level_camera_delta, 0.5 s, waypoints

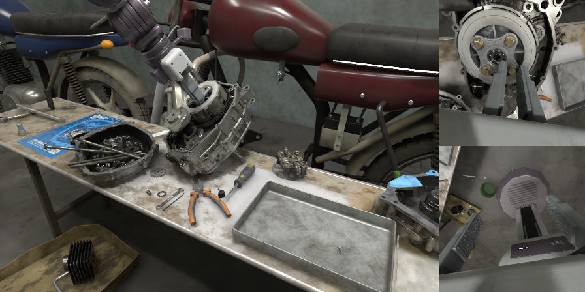R 9 -87 34, 0 100 0, 29 0 -96, 104. L -49 222 662, 54 80 26, 56 -10 -83, 17. Camera 406, 0 47 88, 100 0 0

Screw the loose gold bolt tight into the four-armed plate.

L499501500428393465500
